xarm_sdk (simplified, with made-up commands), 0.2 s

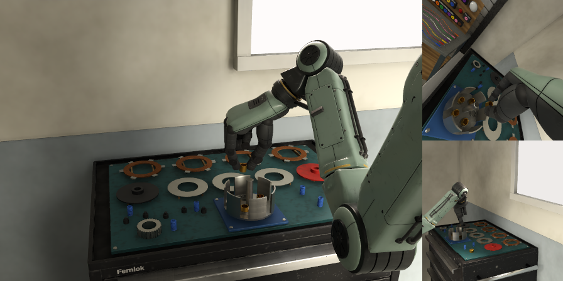R 574 7 108, 20 0 -98, 34 94 7, 3, tips 20 39 149, 22 69 150, 8 53 80, -13 49 71. Base. Camera -142 362 476, 87 -34 -37, -37 -93 0
arm.set_servo_cartesian([573.5, 7.2, 108.1, 175.7, 10.8, 159.3])
arm.set_gripper_position(22)
arm.move_thumb(19.8, 39.0, 148.9)
arm.move_index(21.5, 69.5, 150.4)
arm.move_middle(8.1, 52.7, 80.1)
arm.move_ring(-13.3, 49.5, 71.4)
base.move(0.0, 0.0, 0.0)

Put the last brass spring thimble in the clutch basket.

arm.set_servo_cartesian([573.8, 0.8, 98.4, 176.7, 9.5, 161.2])
arm.set_gripper_position(0)
arm.move_thumb(20.5, 44.0, 147.7)
arm.move_index(22.3, 64.4, 148.9)
arm.move_middle(8.1, 52.6, 80.7)
arm.move_ring(-13.2, 49.0, 72.0)
